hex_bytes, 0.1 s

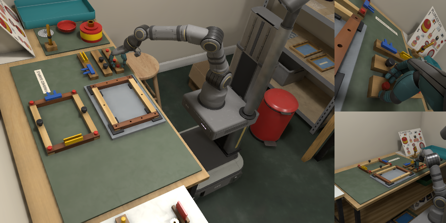R -120 944 1216, 0 100 0, -100 0 5, 28, tips 13 18 104, 20 60 105, 5 59 105. Base. Camera 985, 9 71 70, 99 -13 0

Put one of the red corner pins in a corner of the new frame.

800800800800800800BDC8018198008007E88008007E9800800800800
